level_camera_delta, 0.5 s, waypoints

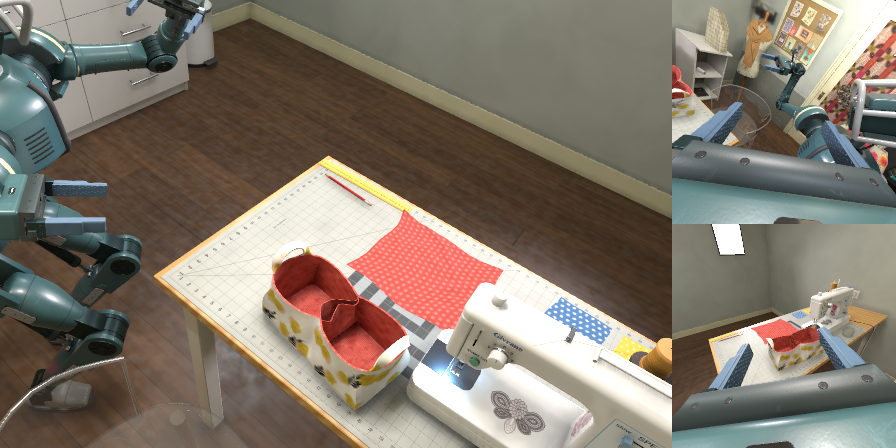R -295 552 558, 95 17 28, 31 -21 -93, 92. L -318 495 1062, -17 13 -98, -95 -27 13, 110. Camera 1708, 7 70 71, 99 -10 0

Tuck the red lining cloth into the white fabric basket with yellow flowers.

R646594581503505504478 L500500500
